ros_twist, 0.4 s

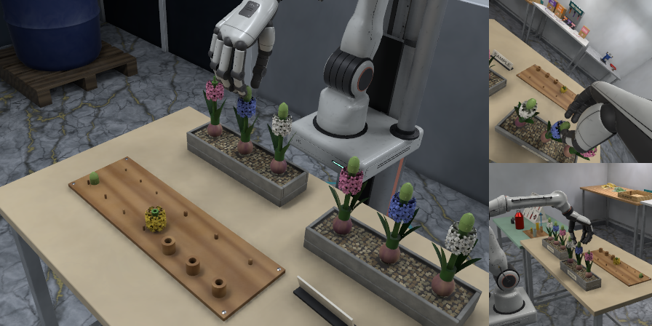R 499 45 239, -1 -1 -100, 100 8 -1, 26, tips 21 43 176, 30 90 178, 6 90 178, -18 91 173, -39 94 155. Base. Camera 1207 818 764, -55 -60 -58, -75 66 3

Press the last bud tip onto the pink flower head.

twist: {linear: {x: 0.064, y: -0.037, z: 0.110}, angular: {x: 0.00, y: 0.00, z: 0.00}}
gripper: {position: 0.026}
thumb: {thumb_x: 0.000, thumb_y: 0.000, thumb_z: 0.000}
index: {index_x: 0.000, index_y: 0.000, index_z: 0.000}
middle: {middle_x: 0.000, middle_y: 0.000, middle_z: 0.000}
ring: {ring_x: 0.000, ring_y: 0.000, ring_z: 0.000}
little: {little_x: 0.000, little_y: 0.000, little_z: 0.000}
cmd_vel: {linear: {x: 0.000, y: 0.000}, angular: {z: 0.000}}
